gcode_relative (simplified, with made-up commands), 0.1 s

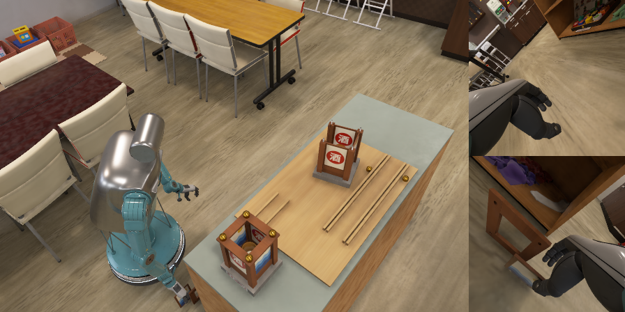R 229 -295 125, -10 10 -99, 70 -70 -14, 42, tips 15 18 124, 21 75 125, 4 75 125. L 286 295 258, 3 2 -100, -81 -59 -3, 39, tips 15 -20 125, 21 -74 126, 4 -74 126. Base. Camera 688 -1115 2101, -5 69 -73, 99 -4 -10

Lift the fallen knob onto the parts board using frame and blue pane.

T1 G91 G1 X0.4 Y-0.2 Z0.3 A0.0 B0.0 C0.0 S54.8
T1 M100 (thumb) -0.1 -5.5 0.0
T1 M100 (index) 0.0 5.5 0.0
T1 M100 (middle) 0.0 5.4 0.0
T2 G91 G1 X0.0 Y0.0 Z0.0 A0.0 B0.0 C0.0 S39.4
